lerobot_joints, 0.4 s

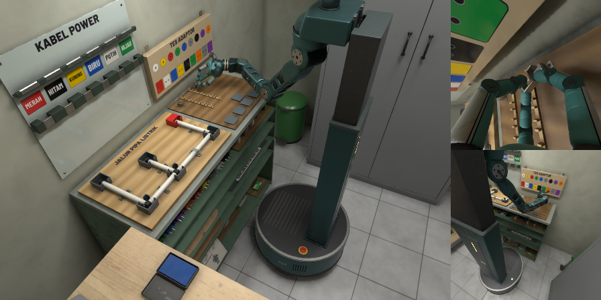R joints 29 31 69 92 -59 99, 690 -112 921, 72 43 -55, -48 -27 -84, 19, tips 0 -7 151, 20 12 152, -20 12 152. Torso joints 613. Base. Camera -241 1107 1823, 40 -61 -68, -86 -50 -6
{"j1.pos": 29.3, "j2.pos": 31.3, "j3.pos": 69.4, "j4.pos": 91.6, "j5.pos": -59.0, "j6.pos": 98.7, "grip.pos": 13, "thumb_x.pos": 0.0, "thumb_y.pos": -6.9, "thumb_z.pos": 151.1, "index_x.pos": 20.0, "index_y.pos": 11.5, "index_z.pos": 151.5, "middle_x.pos": -20.1, "middle_y.pos": 11.6, "middle_z.pos": 151.6, "t1.pos": 613.3, "forward.pos": 0.0, "left.pos": 0.0, "turn_left.pos": 0.0}

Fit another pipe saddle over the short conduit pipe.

{"j1.pos": 30.7, "j2.pos": 27.7, "j3.pos": 75.9, "j4.pos": 90.2, "j5.pos": -60.5, "j6.pos": 102.3, "grip.pos": 3, "thumb_x.pos": 0.0, "thumb_y.pos": -6.8, "thumb_z.pos": 151.2, "index_x.pos": 14.3, "index_y.pos": 8.6, "index_z.pos": 149.4, "middle_x.pos": -15.1, "middle_y.pos": 8.4, "middle_z.pos": 149.5, "t1.pos": 613.3, "forward.pos": 0.0, "left.pos": 0.0, "turn_left.pos": 0.0}
